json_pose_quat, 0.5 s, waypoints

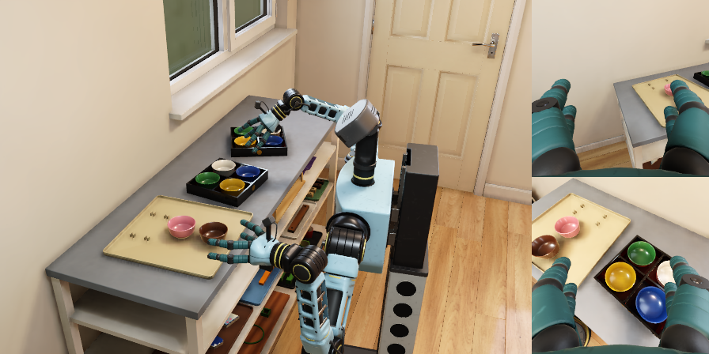R 493 -337 1053, 68 36 -63, 47 -88 0, 112, tips 18 -66 131, 19 66 131, -19 66 131, -19 -66 131. L 342 379 1131, 94 -32 -7, -33 -93 -14, 112, tips 19 66 131, 19 -66 131, -19 -66 131, -19 66 131. Base. Camera -5 1436 1928, 21 -85 -49, -97 -24 0
{"right": {"position": [0.493, -0.337, 1.053], "rotation": [0.104, -0.877, -0.217, -0.416], "gripper": 0.112, "thumb": [0.018, -0.066, 0.131], "index": [0.019, 0.066, 0.131], "middle": [-0.019, 0.066, 0.131], "ring": [-0.019, -0.066, 0.131]}, "left": {"position": [0.342, 0.379, 1.131], "rotation": [0.062, 0.712, -0.171, 0.678], "gripper": 0.112, "thumb": [0.019, 0.066, 0.131], "index": [0.019, -0.066, 0.131], "middle": [-0.019, -0.066, 0.131], "ring": [-0.019, 0.066, 0.131]}, "base": [0.000, 0.000, 0.000]}

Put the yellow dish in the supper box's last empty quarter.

{"done": true}
